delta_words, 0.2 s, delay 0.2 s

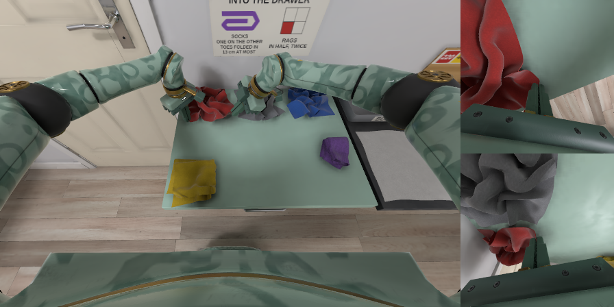R 17 471 443, -52 85 9, 25 26 -93, 2. L -162 497 437, 2 100 0, -63 2 -78, 1. Base. Head 0 60. Camera 1271, 0 87 50, 100 0 0

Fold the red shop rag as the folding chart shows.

R right 3 up 3 near 1 tipnear 1 cw 2 tipright 1 close 1 L left 2 up 7 near 2 ccw 3 tipright 2 close 1 B500500500 E500500
